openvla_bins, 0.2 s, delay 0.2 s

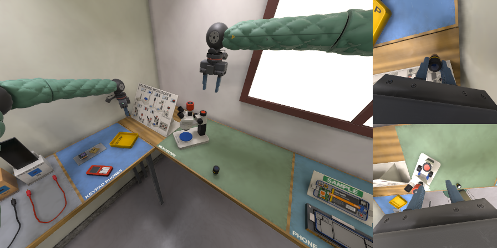R 119 -176 612, -1 79 62, 87 31 -39, 53. L -444 -82 931, 2 79 62, -45 -54 71, 29. Base. Head 0 37. Camera 583, 0 -79 -61

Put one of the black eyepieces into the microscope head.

128 128 128 128 128 128 123 157 124 101 131 138 119 55 128 128 128 128 128
